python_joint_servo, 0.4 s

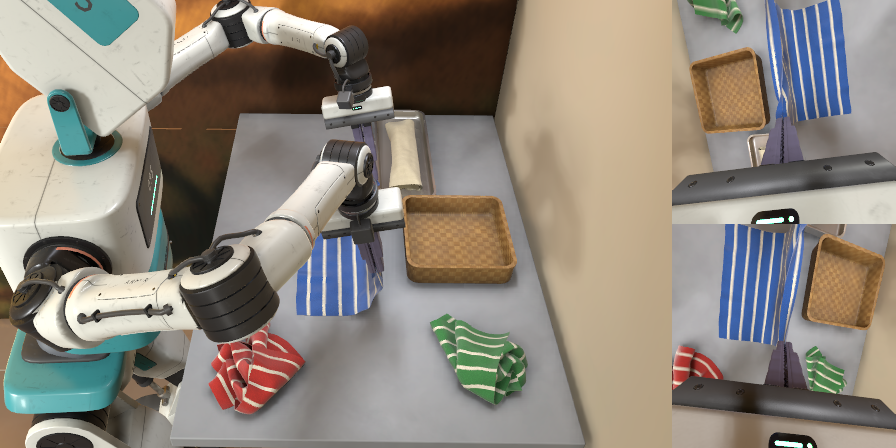R joints 122 27 -112 98 -70 68 -20, 505 -74 126, 22 14 -96, 97 -11 21, 2. L joints 104 43 -90 93 -80 84 -46, 532 169 125, 18 -19 -96, -97 11 -20, 2. Torso joints 302. Base. Camera 357 -829 938, 8 72 -68, 99 -10 0
right.servo_j([2.138, 0.476, -1.960, 1.705, -1.229, 1.183, -0.348])
right.gripper.move(0.002)
left.servo_j([1.817, 0.746, -1.573, 1.623, -1.399, 1.459, -0.805])
left.gripper.move(0.002)
torso.move(0.302)
base.move(0.000, 0.000, 0.000)

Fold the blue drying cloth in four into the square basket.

right.servo_j([2.125, 0.474, -1.966, 1.705, -1.241, 1.172, -0.347])
right.gripper.move(0.000)
left.servo_j([1.804, 0.746, -1.578, 1.621, -1.410, 1.446, -0.810])
left.gripper.move(0.001)
